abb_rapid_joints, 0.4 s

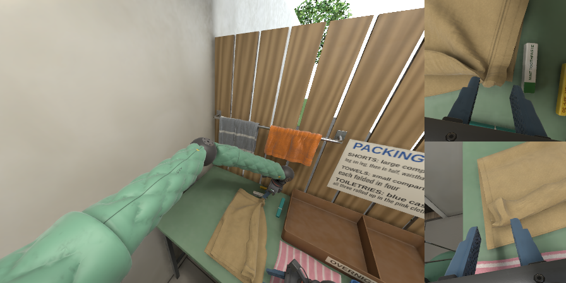R joints 30 67 -77 135 -141 25 4, 441 -130 98, 27 74 -61, 94 -35 0, 40. L joints 86 -3 -117 63 -96 79 -40, 864 -151 112, 12 32 -94, 94 -35 0, 40. Torso joints 831. Base. Camera 153 15 820, 86 22 -46, 25 -97 -1
T_ROB_R: MoveAbsJ [29.7,66.9,-77.2,135.2,-141.3,24.7,4.1], vmax, fine, tool0;
T_ROB_R: g_MoveTo 39.7;
T_ROB_L: MoveAbsJ [86.0,-2.8,-116.9,63.4,-95.8,78.7,-40.4], vmax, fine, tool0;
T_ROB_L: g_MoveTo 40.2;
Set_torso [831.2];
Set_base [0.0,0.0,0.0];

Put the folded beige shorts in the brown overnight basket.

T_ROB_R: MoveAbsJ [30.3,66.3,-77.3,135.3,-140.6,26.4,4.2], vmax, fine, tool0;
T_ROB_R: g_MoveTo 43.7;
T_ROB_L: MoveAbsJ [86.0,-2.4,-116.8,63.9,-95.7,78.6,-40.4], vmax, fine, tool0;
T_ROB_L: g_MoveTo 44.2;
